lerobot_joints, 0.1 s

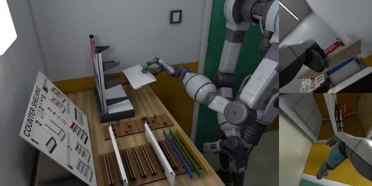R joints 15 3 -81 62 -34 -100 82, 235 -2 464, -10 -67 -73, 98 -18 3, 119, tips 21 -14 152, 30 130 154, 6 130 154. L joints 37 11 -71 102 -78 -78 78, 629 -137 1035, 94 17 -30, -31 4 -95, 0, tips 21 -47 152, 30 -65 154, 5 -65 153. Torso joints 554. Base. Camera 838 1021 1534, -13 -87 -48, -99 16 -3
{"right_j1.pos": 15.0, "right_j2.pos": 3.3, "right_j3.pos": -81.1, "right_j4.pos": 62.5, "right_j5.pos": -34.1, "right_j6.pos": -100.0, "right_j7.pos": 81.6, "right_grip.pos": 100, "right_thumb_x.pos": 21.3, "right_thumb_y.pos": -13.6, "right_thumb_z.pos": 151.9, "right_index_x.pos": 29.9, "right_index_y.pos": 129.7, "right_index_z.pos": 153.6, "right_middle_x.pos": 5.8, "right_middle_y.pos": 130.3, "right_middle_z.pos": 154.5, "left_j1.pos": 37.4, "left_j2.pos": 11.1, "left_j3.pos": -71.0, "left_j4.pos": 102.3, "left_j5.pos": -78.4, "left_j6.pos": -78.2, "left_j7.pos": 77.9, "left_grip.pos": 0, "left_thumb_x.pos": 21.5, "left_thumb_y.pos": -47.1, "left_thumb_z.pos": 152.2, "left_index_x.pos": 30.2, "left_index_y.pos": -64.8, "left_index_z.pos": 153.8, "left_middle_x.pos": 4.9, "left_middle_y.pos": -64.9, "left_middle_z.pos": 152.7, "t1.pos": 553.9, "forward.pos": 0.0, "left.pos": 0.0, "turn_left.pos": 0.0}

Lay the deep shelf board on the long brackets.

{"right_j1.pos": 14.9, "right_j2.pos": 3.3, "right_j3.pos": -81.1, "right_j4.pos": 62.5, "right_j5.pos": -34.1, "right_j6.pos": -100.0, "right_j7.pos": 81.7, "right_grip.pos": 100, "right_thumb_x.pos": 21.2, "right_thumb_y.pos": -13.5, "right_thumb_z.pos": 151.9, "right_index_x.pos": 30.0, "right_index_y.pos": 129.5, "right_index_z.pos": 153.6, "right_middle_x.pos": 5.7, "right_middle_y.pos": 130.2, "right_middle_z.pos": 154.5, "left_j1.pos": 38.0, "left_j2.pos": 11.3, "left_j3.pos": -71.1, "left_j4.pos": 100.3, "left_j5.pos": -79.6, "left_j6.pos": -77.4, "left_j7.pos": 80.6, "left_grip.pos": 0, "left_thumb_x.pos": 26.7, "left_thumb_y.pos": -92.1, "left_thumb_z.pos": 127.3, "left_index_x.pos": 28.0, "left_index_y.pos": -36.8, "left_index_z.pos": 138.8, "left_middle_x.pos": 6.8, "left_middle_y.pos": -51.2, "left_middle_z.pos": 145.0, "t1.pos": 554.1, "forward.pos": 0.0, "left.pos": 0.0, "turn_left.pos": 0.0}
